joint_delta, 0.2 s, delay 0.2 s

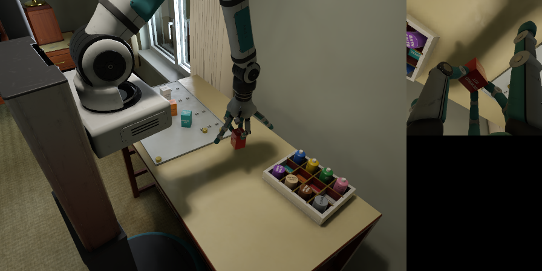R joints 7 43 120 1 17 -81, 483 -52 151, 0 1 -100, 31 95 1, 43, tips 0 -31 147, 107 -35 134, 17 23 147, -17 23 147, -114 -37 128. Torso joints 899. Base. Camera -123 -594 799, 48 60 -64, 78 -62 0

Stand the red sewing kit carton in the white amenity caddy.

R628529384484588303485t500510496i503499497m496492497r504493497l500500500 B500500500
